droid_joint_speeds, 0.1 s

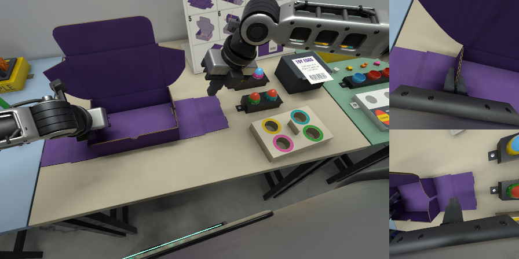R joints 70 56 -80 114 75 -69 60, 440 -173 104, 22 26 -94, -1 -96 -27, 0. L joints 74 42 -105 108 34 -61 83, 490 154 21, 55 -4 -83, -6 -100 1, 2. Torso joints 419. Base. Head -17 57. Camera 106 -21 478, 52 -16 -84, -30 -96 0

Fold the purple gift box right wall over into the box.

[-0.35, 0.46, 0.12, -0.42, 0.78, 0.45, -1.10, 1.00, -0.07, 0.17, 0.06, 0.01, -0.04, 0.30, 0.03, 1.00, 0.000, 0.000, 0.000, 0.00, 0.00, 0.00]
